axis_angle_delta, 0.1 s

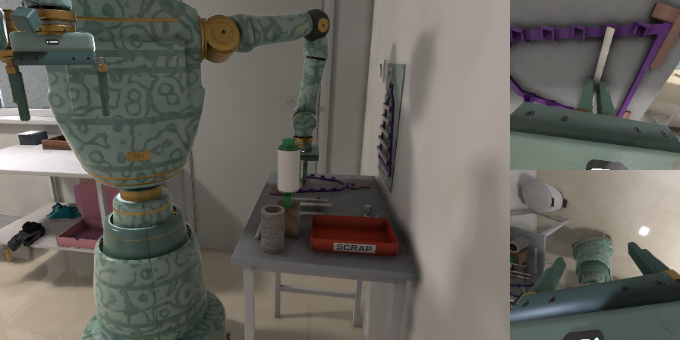R 427 -112 339, 0 0 -100, 0 -100 0, 110. L 48 530 19, 0 -1 -100, -51 -86 1, 8. Base. Camera 1089 -22 416, -90 33 -30, 35 94 -1

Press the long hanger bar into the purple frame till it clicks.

right position: 0.0 0.0 0.0
left position: 0.0 0.0 -0.5; gripper: 0.0
base: 0.0 0.0 0.0
